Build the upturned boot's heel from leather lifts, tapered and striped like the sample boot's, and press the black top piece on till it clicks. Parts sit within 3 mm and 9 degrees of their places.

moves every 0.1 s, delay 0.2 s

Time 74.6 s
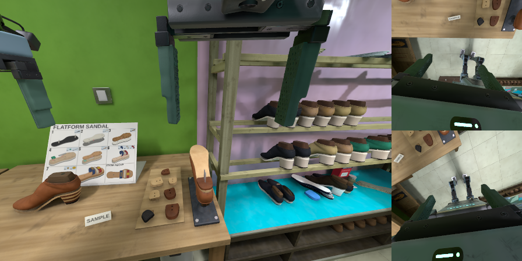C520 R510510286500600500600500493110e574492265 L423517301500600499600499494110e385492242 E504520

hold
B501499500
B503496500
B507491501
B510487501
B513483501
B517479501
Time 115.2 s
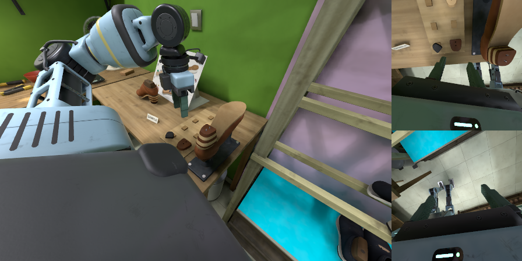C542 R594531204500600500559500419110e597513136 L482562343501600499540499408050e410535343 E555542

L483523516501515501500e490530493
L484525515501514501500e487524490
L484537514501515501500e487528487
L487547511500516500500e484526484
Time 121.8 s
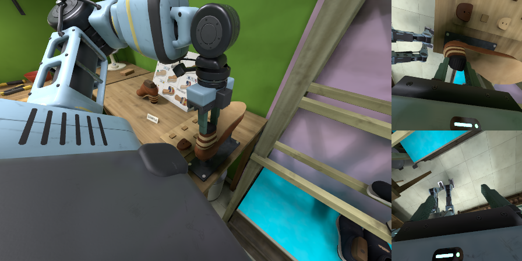C542 R594531204500600500559500419110e597513136 L508560320500600500568500573036e436507345 E555542

L500502500
L500504501
L500506501
L500509501
L500511500
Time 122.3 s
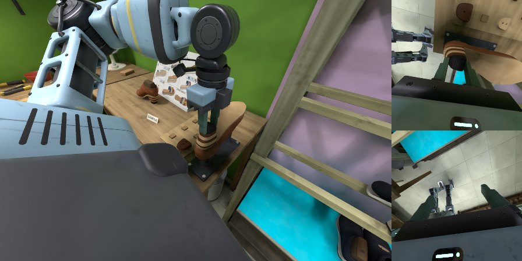C542 R594531204500600500559500419110e597513137 L508560320500600500568500573036e436507345 E555542

R501500501 L501513501
L501515501
L501517501
L501501501
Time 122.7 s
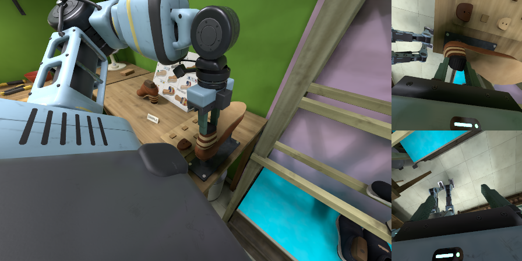C542 R594531204500600500559500419110e598513137 L509561320501600501568499573036e436507345 E555542

hold
hold
hold
hold
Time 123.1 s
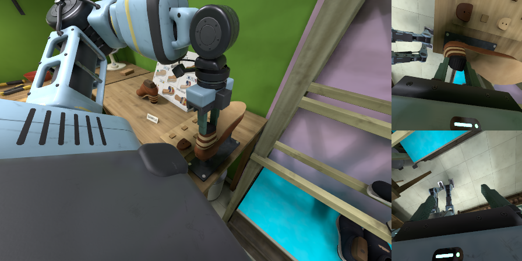C542 R594531204500600500559500419110e597513136 L508561320500600501568499573036e436507345 E555542

hold
L501500500
L501499500
hold
hold
L501499501499500500521
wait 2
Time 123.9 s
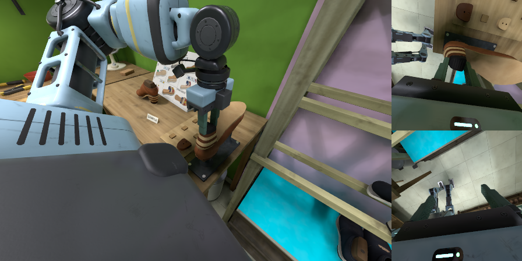C542 R594531204500600500559500419110e597513136 L508561320500600500568499573037e436507344 E555542

hold
L499499499
L499491499
L499480500500500501500
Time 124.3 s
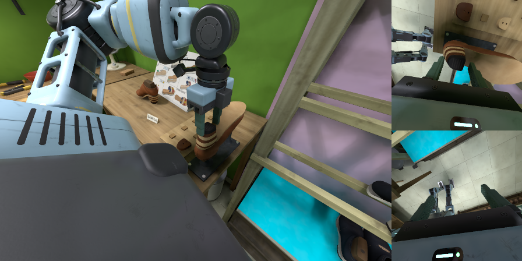C542 R594531204500600500559500419110e597513136 L508560320500600500568500573057e435507344 E555542

L492467503
L482460507
L464467514
L452480519e456519494
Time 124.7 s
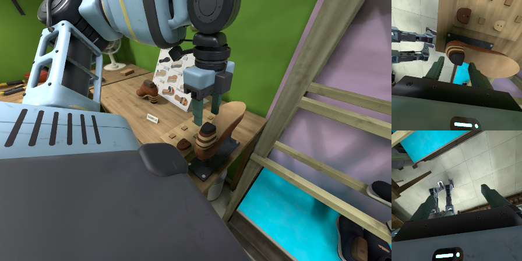C542 R594531204500600500559500419110e597513136 L504547321500600500568500573057e431504342 E555542

L458491517e462518493
L472497510e476515496
L488500505e488507498
L497501502e497501499
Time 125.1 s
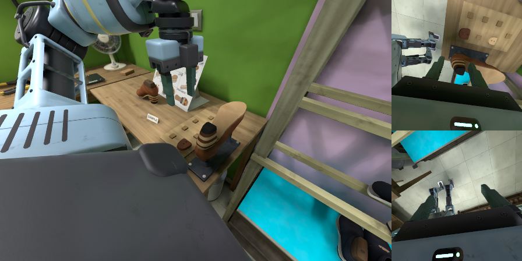C542 R594531204500600500559500419110e597513136 L488542327500600499568500573057e417512340 E555542

hold
hold
hold
hold
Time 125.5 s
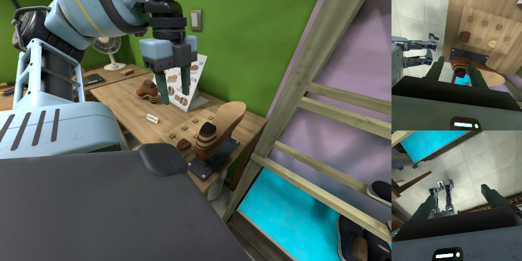C542 R594531204500600500559500419110e597513136 L487542328500600499568501573057e415512340 E555542

hold
hold
hold
hold
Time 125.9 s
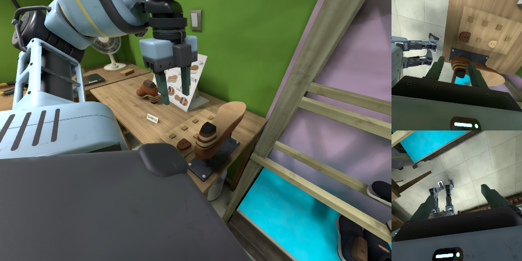C542 R594531204500600500559500419110e597513136 L487542328500600499568501573057e416512340 E555542

hold
hold
hold
hold
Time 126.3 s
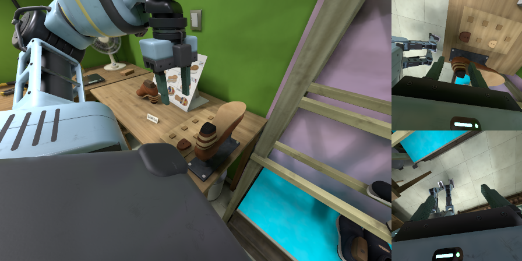C542 R594531204500600500559500419110e597513136 L487542328500600499568501573057e416512340 E555542

done
